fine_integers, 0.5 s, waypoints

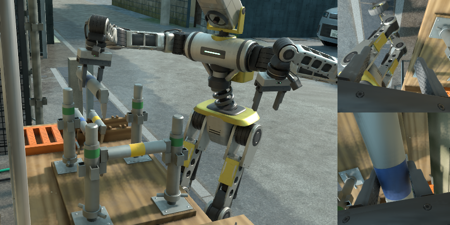R 568 -202 447, 12 -6 -99, 89 -43 13, 42. L 249 317 432, -14 -22 -97, 84 -54 0, 70. Base. Camera 1379 800 814, -74 -58 -34, -64 77 6
56773,-20208,44726,25633,16069,1063,4188,24872,31700,43169,26333,14306,-3439,6981,0,0,0

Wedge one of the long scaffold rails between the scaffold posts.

60896,-22258,32179,25545,16039,1087,3179,24831,31701,43186,26333,14305,-3435,6981,11,-5,-5
